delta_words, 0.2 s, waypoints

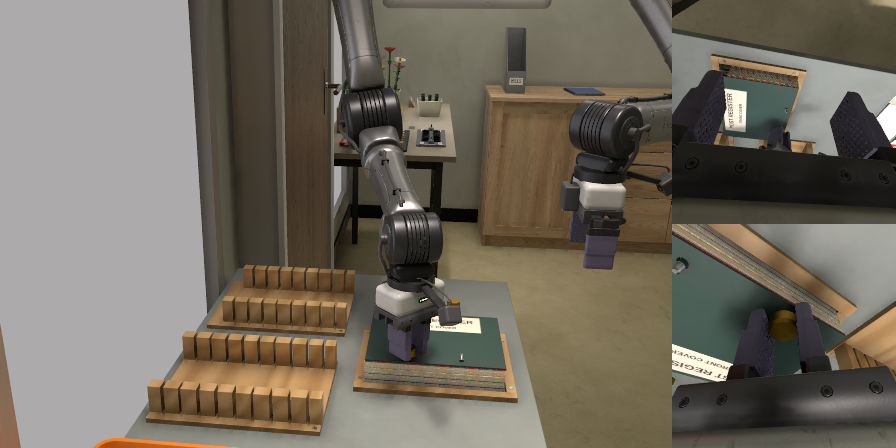R 110 526 968, 0 100 0, -79 0 -61, 23. L 369 367 972, 0 100 0, -12 0 -99, 94. Camera 593, 0 32 95, 100 0 0

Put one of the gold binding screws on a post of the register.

R cw 1 close 22 L right 0
